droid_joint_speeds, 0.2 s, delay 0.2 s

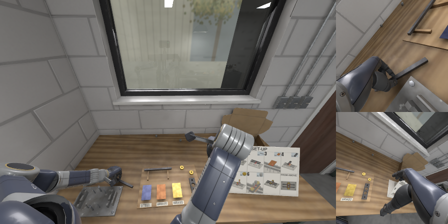R joints -70 65 51 108 -59 -98 -17, 466 -38 399, 0 0 -100, 100 0 0, 96, tips 15 -12 123, 21 106 124, 4 106 125, -13 107 122, -28 104 102. L joints 77 75 -145 66 34 7 57, 417 485 18, 0 0 -100, -100 4 0, 0, tips 15 -35 125, 16 -56 126, 7 -44 66, -10 -40 59, -21 -40 53. Torso joints 757. Base. Camera 119 32 803, 82 27 -51, 31 -95 0

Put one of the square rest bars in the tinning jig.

[0.00, 0.00, 0.00, -0.01, 0.00, 0.00, 0.00, 0.00, 0.000, 0.000, 0.000, 0.000, 0.000, 0.000, 0.000, 0.000, 0.000, 0.000, 0.000, 0.000, 0.000, 0.000, 0.000, 0.01, 0.49, -0.04, 0.44, 0.11, -0.05, 0.16, 1.00, 0.000, 0.000, 0.000, 0.000, 0.000, 0.000, 0.000, 0.000, 0.000, -0.002, -0.004, -0.005, 0.000, 0.000, 0.000, 0.000, 0.000, 0.000, 0.00]
